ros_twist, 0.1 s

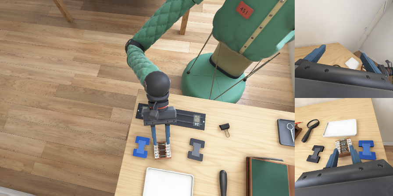R 754 61 52, 55 61 -57, 75 -66 1, 35. L 689 459 247, 93 -35 -7, -34 -92 18, 110. Camera 807 92 675, -20 -28 -94, -70 72 -6

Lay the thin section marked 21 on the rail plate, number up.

right_twist: {linear: {x: 0.000, y: 0.000, z: 0.000}, angular: {x: 0.00, y: 0.00, z: 0.00}}
right_gripper: {position: 0.035}
left_twist: {linear: {x: 0.000, y: 0.000, z: 0.000}, angular: {x: 0.00, y: 0.00, z: 0.00}}
left_gripper: {position: 0.110}
